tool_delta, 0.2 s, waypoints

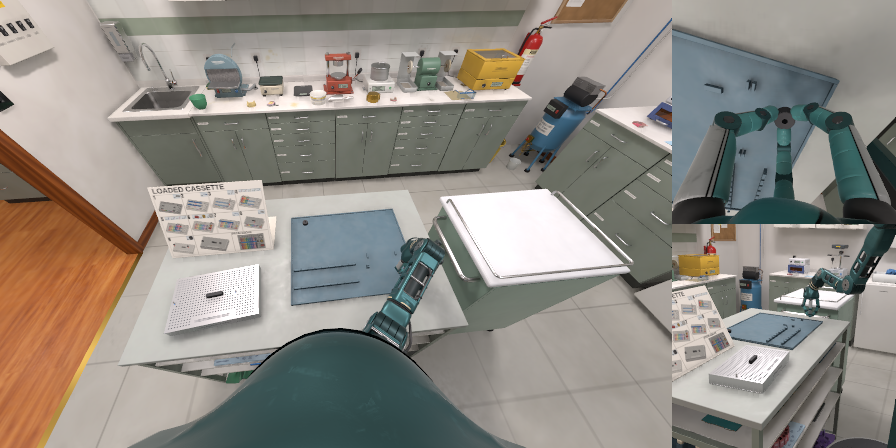R 268 768 402, 0 100 0, -13 0 -99, 18, tips 0 -16 152, 16 9 152, -15 9 152. Base. Camera 828, 0 78 63, 100 0 0

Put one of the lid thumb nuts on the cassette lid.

R465508486500500487485t500514493i480489488m518489489
